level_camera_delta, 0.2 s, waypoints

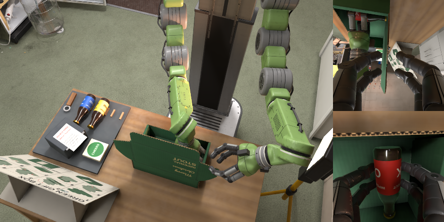R 88 1119 530, 15 99 1, 94 -13 -33, 40, tips 18 -29 146, 18 28 146, -18 27 146, -18 -28 146. L 156 900 403, -73 67 15, -19 1 -98, 25, tips 19 21 146, 18 -21 146, -18 -21 147, -18 21 147. Base. Camera 1910, 0 83 56, 100 1 0

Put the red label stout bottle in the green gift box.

R500499500499500500501t500499500i500501500m500501500r500499500 L500501500500499500501t500500500i500500500m500501499r500500499 B500500500
